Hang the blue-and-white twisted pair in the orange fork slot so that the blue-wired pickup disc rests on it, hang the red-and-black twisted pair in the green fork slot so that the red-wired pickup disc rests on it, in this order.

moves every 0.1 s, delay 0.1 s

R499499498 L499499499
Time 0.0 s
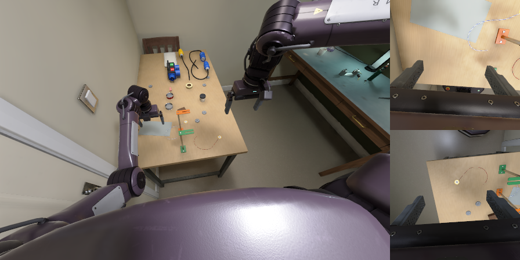C557 R548599338500600500401500485110e599506287 L441650358500600500599500515110e447610270

B500498503
B499492509
R500499499 B498483518
L502499498 B497474527
R504500499 B496467535
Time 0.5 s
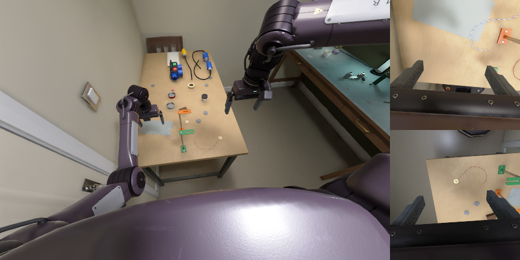C557 R548599338500600500401500485110e600506286 L442650358500600500599500515110e447610271

B495460543
B495454549
B495449555
B495446559
B495443562
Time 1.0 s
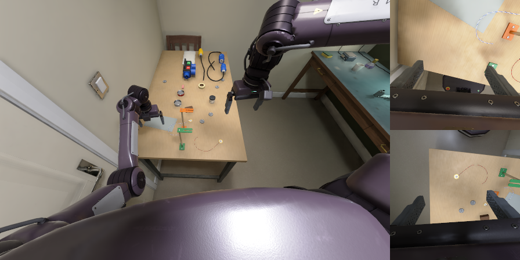C557 R548599338500600500401500485110e598506285 L442650358500600500599500515110e445610272

B495441563
B495441563
B495442562
B495444560
B495448557
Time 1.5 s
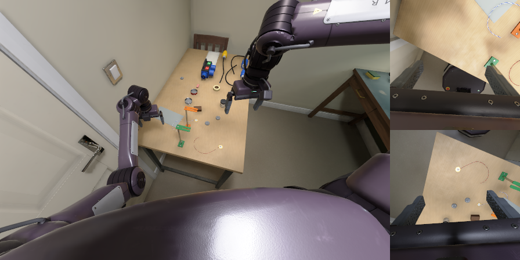C557 R548599338500600500401500485110e597506285 L441650358500600500599500515110e444610272

B496453551
B496458545
B496464538
B497472530
B498480522
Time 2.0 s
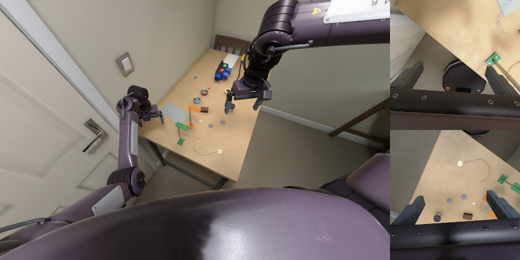C557 R547599338500600500401500485110e597506286 L441650358500600500599500515110e445610271

B498489513
B499496506
B498498507
B495495516
B492491528
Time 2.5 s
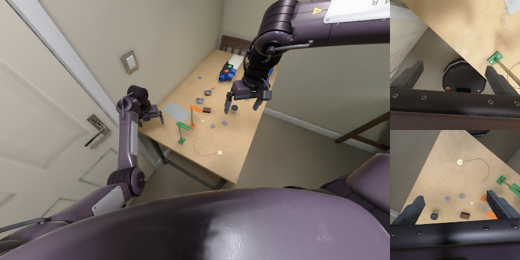C557 R548599338500600500401500485110e599506287 L441650357500600500599500515110e447610271

B490487538
B487483547
B485481555
B483479562
B482477568
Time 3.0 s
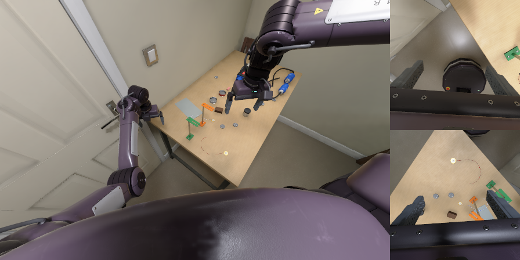C557 R548599338500600500401500485110e600506285 L441650357500600500599500515110e447611272

B481475573
B481474577
B480473578
B480473578
B480473577
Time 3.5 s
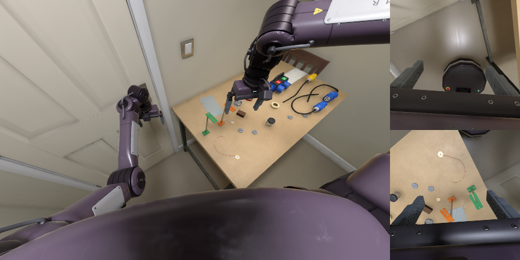C557 R548599338500600500401500485110e600506285 L442650357500600500599500515110e447610273

B481475575
B482476570
B483478565
B484481558
B487484550
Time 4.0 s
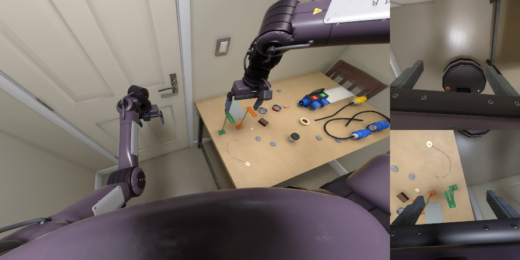C557 R548599338500600500401500485110e599506286 L441650358500600500599500515110e447610273

B489486541
B491489531
B494493521
B497497511
hold
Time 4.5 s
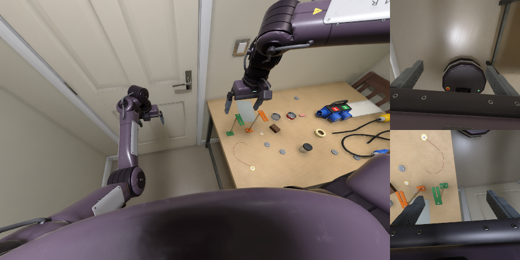C557 R548599338500600500401500485110e599506287 L441650358500600500599500515110e446610271

hold
hold
hold
hold
hold
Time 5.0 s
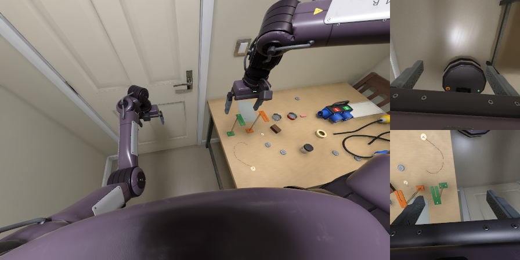C557 R548599338500600500401500485110e599506287 L442650357500600500599500515110e447610270

R499503499e497504503 L499503499e498502503
R499509499e497510503 L499509499e498508503
R499515499e497516502 L499515499e498514503
R499520499e497520503 L499520499e498518502
R499525498e498523504 L499525498e497520501
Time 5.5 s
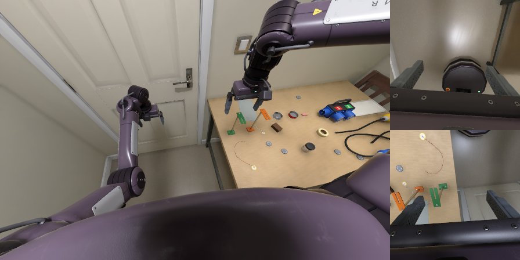C557 R548600338500600500401500485110e599505287 L442650358500600500599500515110e447609271

R499524498e498522504 L499525498e497520501
R500520498e498521503 L500521499e498519502
R500519498e497520502 L500519499e499518503
R499519499e497520502 L499519499e499518503
R499520499e497521503 L499519499e498519502
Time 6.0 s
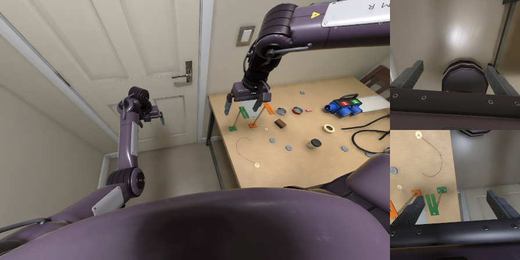C557 R548601338500600500401500485110e599506288 L441652358500600500599500515110e446609270

R499520499e498521503 L499519499e498519502
R499519498e498520502 L499520498e499519502
R499518498e498520502 L500519498e499519503
R499519498e498520502 L500519499e499519503
R500520499e498521503 L499520499e498519503
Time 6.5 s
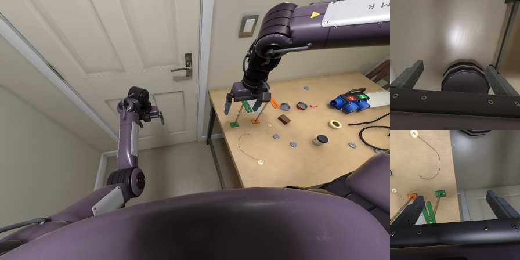C557 R548601338500600500401500485110e599506288 L441652358500600500599500515110e446609270

R500519499e498520503 L499520499e498519502
R499519499e497520502 L500518499e499518502
R499516498e497519501 L500515498e500518503
R499510498e498515500 L499510499e501515503
hold
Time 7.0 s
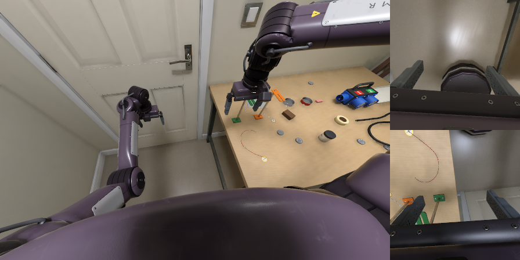C557 R548600338500600500401500485110e599506288 L441651357500600500599500515110e446609270

R500499499
hold
hold
hold
R508499496499493500460
R517497493499485499460 L500500498
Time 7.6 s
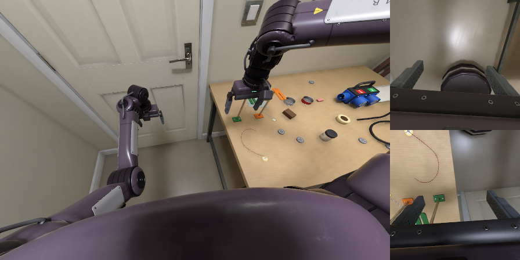C557 R548599338500600500401500485110e599506287 L441650358500600500599500515110e447610271

R525496491499478499460
R531497490498473499460
R533499491497468498460
R533500493497465498460
R531501495497465497460
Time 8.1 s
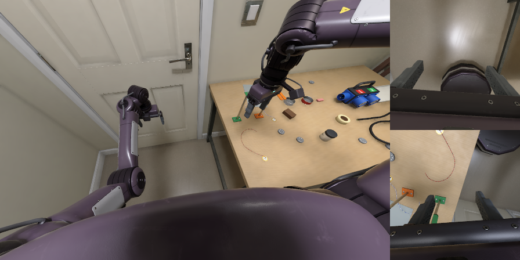C557 R562598334502600497417500444070e605506280 L441650358500600500599500515110e446610271

R530502496498465497460
R529502497499464497472
R529503498499464496500
R528504500499465496500
R527504501500465496500
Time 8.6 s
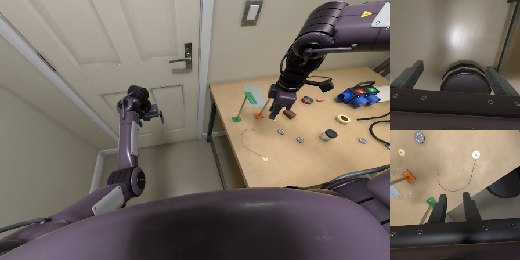C557 R579600333510599497470500404028e608504274 L441650358500600500599500515110e446610271

R525505502501464496500
R525506502501464496500
R525507503501465496500
R524507504501464497500
R523507505502464497500
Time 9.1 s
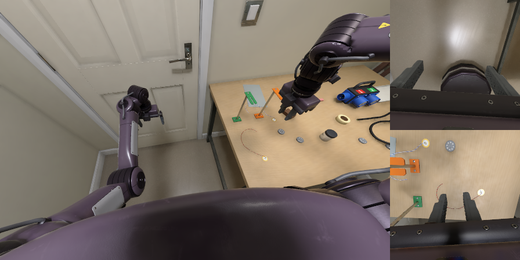C557 R594603334516599506537500407028e611505267 L441650358500600500599500515110e446610271

R522508506503465497500
R521510506503464497500
R521511507503464498500
R521511509503465498500
R520512509504464498500
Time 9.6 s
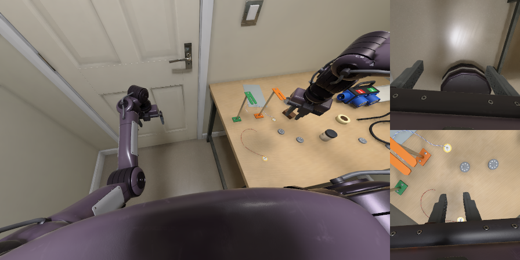C557 R606609338511597520587500451028e616508259 L441650358500600500599500515110e446610271

R519514510504464499500
R518516512504464500500
R517519513504464500500
R516521515504465500500
R514524518503465501500
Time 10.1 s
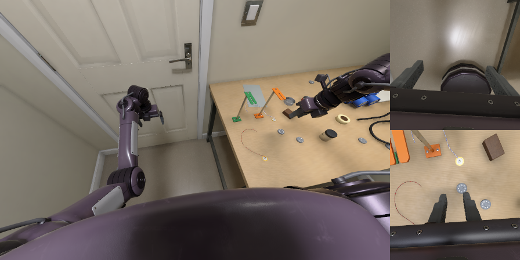C557 R617618345495596529599500517028e619512259 L441650358500600500599500515110e446610271

R511527521503466501500
R507530523503477501500
R502529524502489501500
R498526521501496500500
R494520518
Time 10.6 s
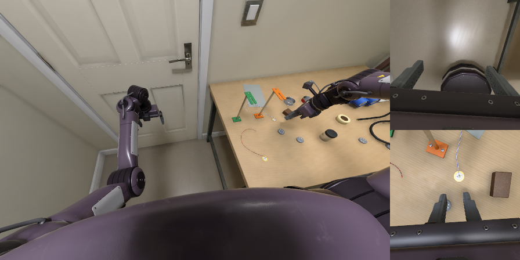C557 R622634357479594526579501561028e619525275 L441650358500600500599500515110e446610271

R494513513
R495508508
R497503503
hold
hold
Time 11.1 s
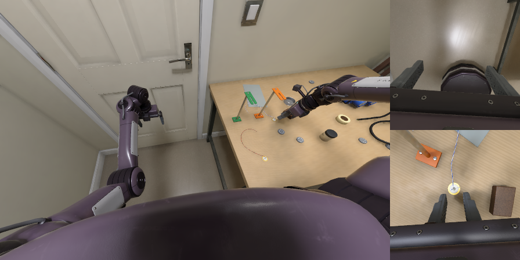C557 R621642364479594526578500562028e616530283 L441650357500600500599500515110e446610270

hold
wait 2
R499498498
R498497497 L499499499
hold
hold
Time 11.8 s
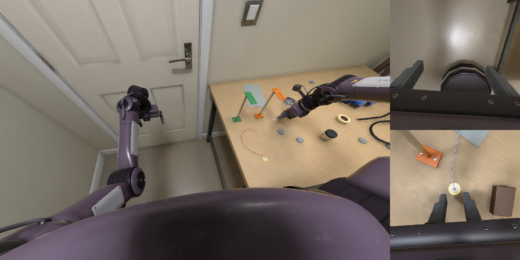C557 R620641364479594527579500562028e616530283 L441650358500600500599500515110e446610271

hold
R496506503500499500496
R492514507500498500500
R491517507
R492514506500499500500
R495509504
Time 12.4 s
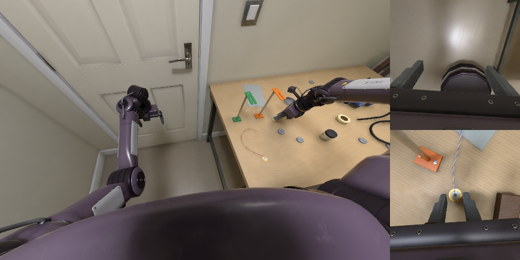C557 R618647367478594526577501563028e614533287 L441650358500600500599500515110e446610271

R497505501501500500476
R498502500
hold
R499499499
hold
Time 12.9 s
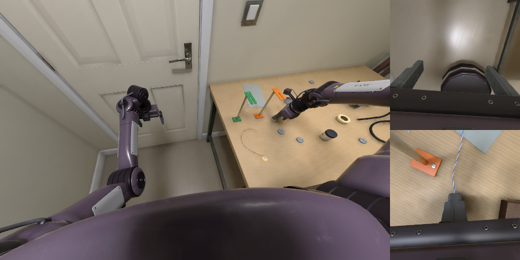C557 R617650368478594526577500564000e613536290 L441650358500600500599500515110e446610271

hold
R499494498
R500489497
R501481496
R501474494500501500500
R503463492500505500500
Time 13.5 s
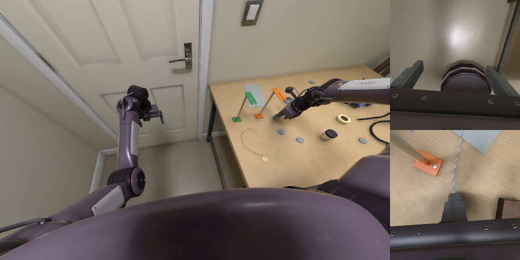C557 R617646368478594526577500564000e614533288 L441650358500600500599500515110e446610270

R504456489500509500500
R505454486500511500500
R506455483499513500500
R505454481499514500500
R502453479500515499500
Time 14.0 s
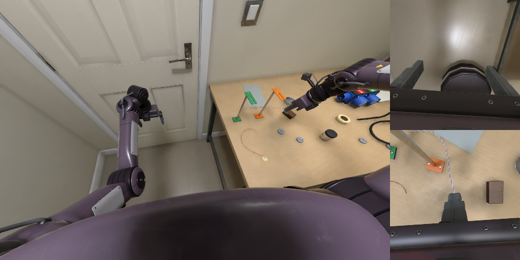C557 R620624362483594530587500550000e618521273 L441650358500600500599500515110e446610271

R495453479500515499500
R488455479499514500500
R480465481499512500500
R473475484499510500500
R471486487499507500500
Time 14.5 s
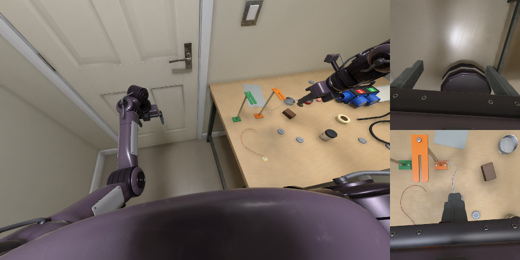C557 R615601352491594533597500525000e619511256 L441650358500600500599500515110e446610271

R473494490500504500500
R479498493
R486500494
R492500496
hold
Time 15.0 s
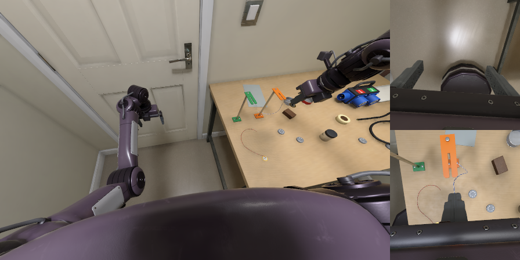C557 R603598347494594533598500518000e618509252 L441650358500600500599500515110e446610271

hold
hold
hold
hold
R498500502
R497502505
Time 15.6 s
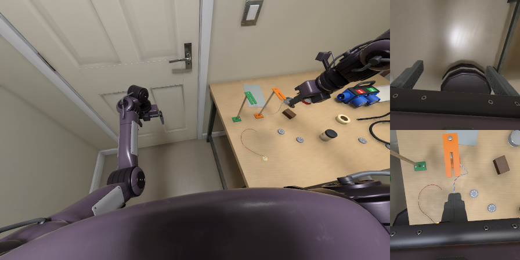C557 R602598347494594533598500518000e618509252 L441650358500600500599500515110e446610271

R497503508
R497502511
R497500512
R497499511
R497498511
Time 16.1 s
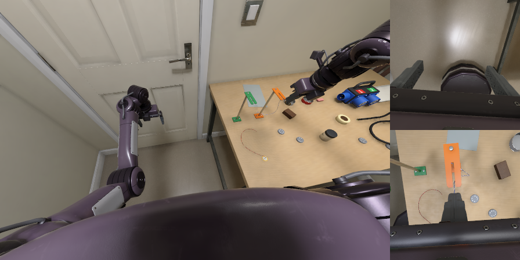C557 R601599353494594533598500518000e618510258 L441650358500600500599500515110e446610271

R497498512
R496499512
R496499512
R497499509
R498499507
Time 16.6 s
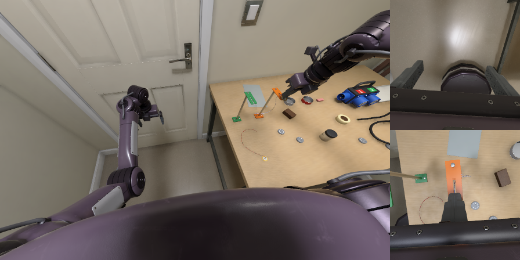C557 R600599360494594533598500518000e615509265 L441650358500600500599500515110e446610271

R498500504
R498500502
hold
hold
hold
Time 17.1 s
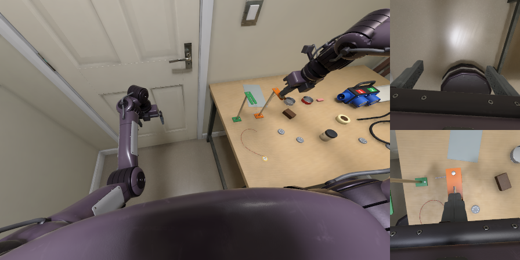C557 R599600363494594533598500518000e614509268 L441650358500600500599500515110e446610271

hold
hold
hold
hold
hold
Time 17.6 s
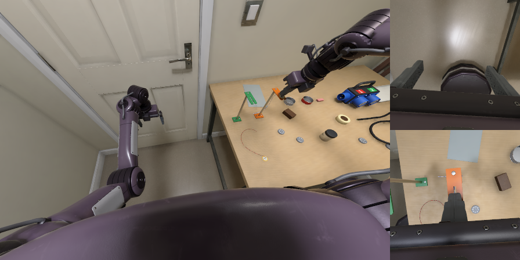C557 R599600363494594533598500518000e614509268 L441650358500600500599500515110e446610271

hold
hold
hold
hold
hold
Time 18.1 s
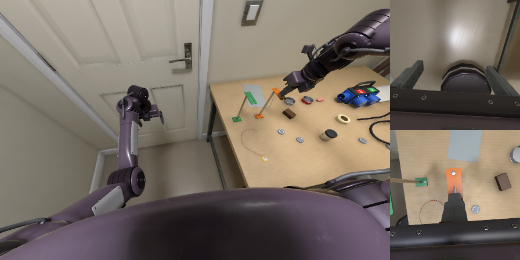C557 R599600363494594533598500518000e614509268 L441650358500600500599500515110e446610271

hold
hold
hold
hold
hold
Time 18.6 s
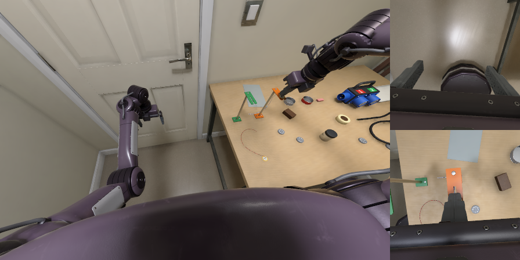C557 R599600363494594533598500518000e614509268 L441650358500600500599500515110e446610271

hold
hold
hold
hold
hold
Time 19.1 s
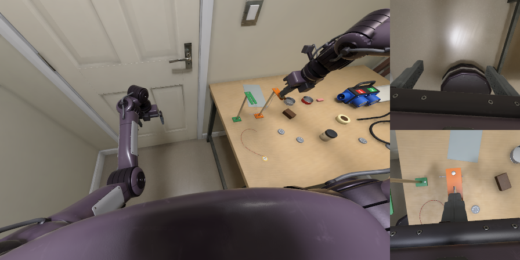C557 R599600363494594533598500518000e614509268 L441650358500600500599500515110e446610271

hold
hold
hold
hold
hold
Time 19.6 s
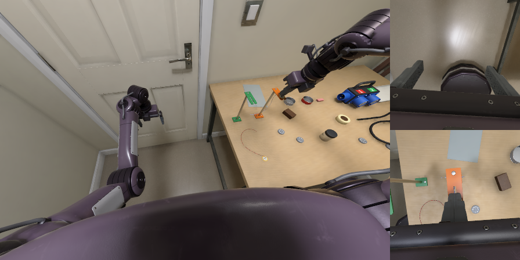C557 R599600363494594533598500518000e614509268 L441650358500600500599500515110e446610271

hold
hold
hold
hold
hold
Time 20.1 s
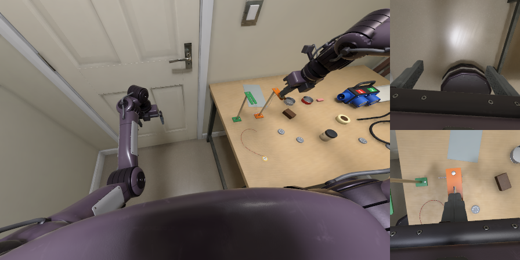C557 R599600363494594533598500518000e614509268 L441650358500600500599500515110e446610271

hold
hold
hold
hold
hold
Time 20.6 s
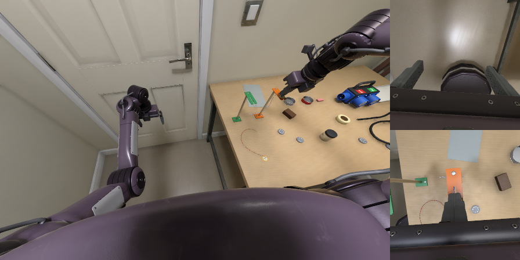C557 R599600363494594533598500518000e614509268 L441650358500600500599500515110e446610271

hold
R500499499500500500512
hold
hold
hold
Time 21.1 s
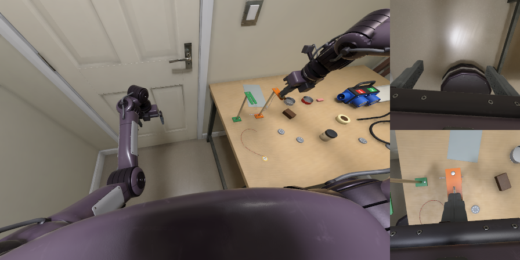C557 R599600363493594533598500518000e614509268 L441650358500600500599500515110e446610271

R499498498
R499495497
R499490496
R500483493
R501478490
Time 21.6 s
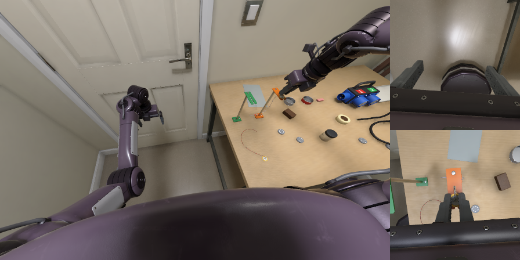C557 R599598362493594533598500518012e614509267 L441650358500600500599500515110e446610271

R501478487
R502482485
R501489489
R500495495
hold
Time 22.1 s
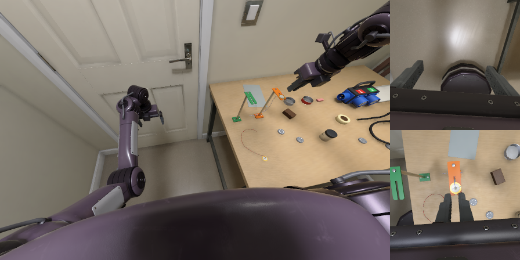C557 R600589357493594534598500518012e615506259 L441650358500600500599500515110e446610271

hold
R496498490499498499512
R494497479498496499500
R491500469497493499500
R489507463496490499500
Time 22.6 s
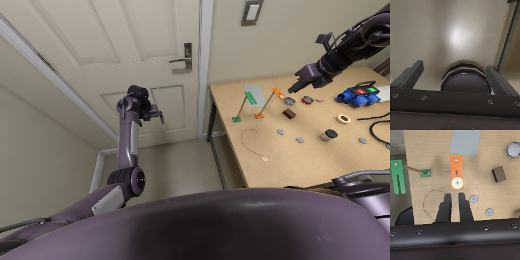C557 R599588353493595532598500521013e615505256 L441650358500600500599500515110e446610271

R489515461495487498500
R489521461494486498500
R490525464493485498500
R491526467493485497500
R492528469494485496500
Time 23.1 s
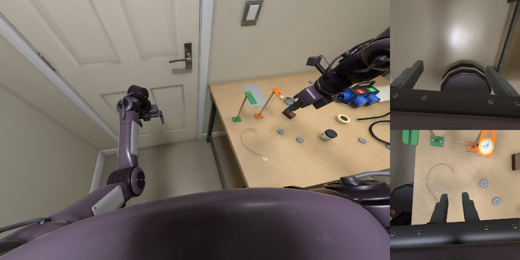C557 R594597333490597520590500544024e616506248 L441650358500600500599500515110e446610271

R492529471495485496500
R493531472495485496500
R494533473495485496500
R494535475495485496500
R494537476495486495500
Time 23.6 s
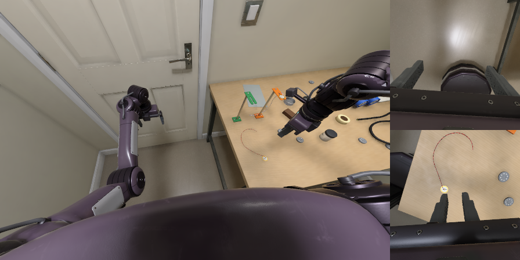C557 R590615318494600507573500568024e617506252 L441650358500600500599500515110e446610271

R495537479496488495500e502512526
R496535483497490497500
R497530488499494498500
R498525492500497499500
R499517495
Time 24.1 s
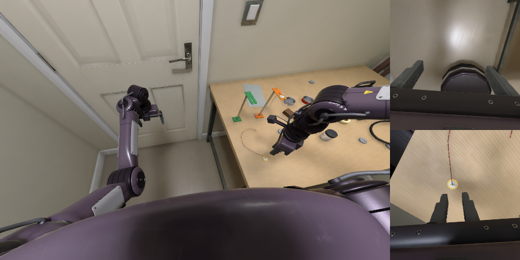C557 R588634308500600500558500582024e619513263 L441650358500600500599500515110e446610271

R499510497
R499504499
hold
hold
hold
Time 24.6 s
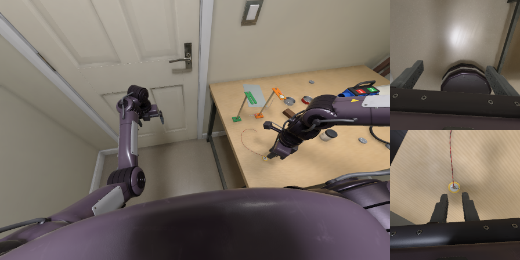C557 R587640307500600500557500582024e620518265 L441650358500600500599500515110e446610271

R499509498500499500500
R498518499
R498520499500499500500
R499516499
R500511499
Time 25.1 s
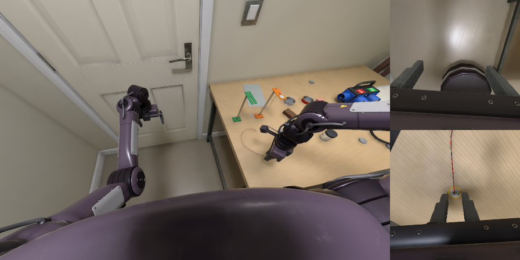C557 R587648307500600499556501583024e622524268 L441650358500600500599500515110e446610271

R499507498501499500476
R499503499
hold
R500500499
hold
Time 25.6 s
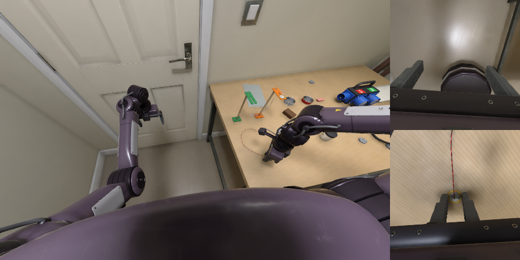C557 R587651308500600500555500584021e623527269 L441650358500600500599500515110e446610271

hold
hold
hold
hold
R499492499
